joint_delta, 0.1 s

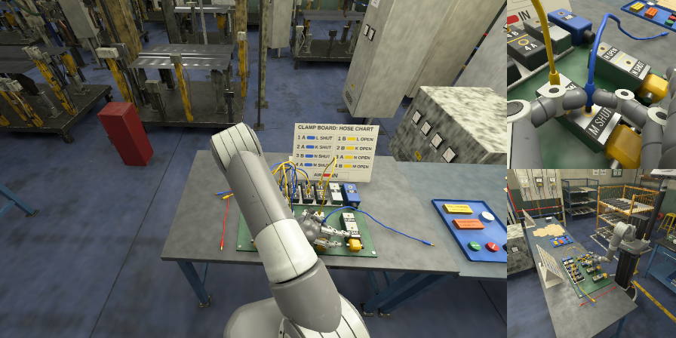R joints -16 61 -17 134 87 -65 122, 437 -260 86, 27 -88 -40, -94 -33 8, 5, tips 0 -17 157, 30 99 175, 0 11 160, -30 94 176. Torso joints 893. Base. Head -13 45. Camera 19 138 904, 69 -16 -71, -22 -97 0

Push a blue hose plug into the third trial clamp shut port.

R488503506505515497505495t500511494i500500500m500482488r500501500 B500500500
